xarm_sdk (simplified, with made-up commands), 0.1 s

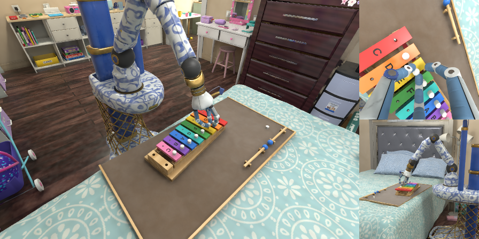R 548 108 108, 37 16 -91, 54 -84 7, 20, tips 0 -17 150, 19 11 147, -12 7 146. Base. Camera 872 -377 597, -56 53 -64, 68 73 1
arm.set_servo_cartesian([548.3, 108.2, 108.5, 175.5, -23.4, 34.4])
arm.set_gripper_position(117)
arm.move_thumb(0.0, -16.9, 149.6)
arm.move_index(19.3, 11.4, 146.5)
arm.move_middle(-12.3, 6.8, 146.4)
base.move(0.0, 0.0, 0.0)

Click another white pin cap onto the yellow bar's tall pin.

arm.set_servo_cartesian([548.5, 107.8, 103.8, 176.8, -24.0, 33.9])
arm.set_gripper_position(27)
arm.move_thumb(0.0, -11.1, 147.5)
arm.move_index(19.5, 11.4, 146.6)
arm.move_middle(-6.2, -1.1, 142.4)
base.move(0.1, 0.2, 0.0)
